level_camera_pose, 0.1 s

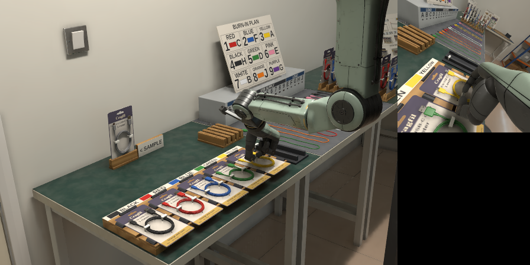R 167 648 1379, -14 99 7, 72 6 69, 5, tips 22 37 129, 24 68 131, 8 54 76, -13 52 67. Base. Camera 679, -1 37 93, 100 4 0
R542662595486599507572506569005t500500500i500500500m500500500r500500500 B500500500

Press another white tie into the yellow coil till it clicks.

R541662595485599507572506569000t500508496i501492496
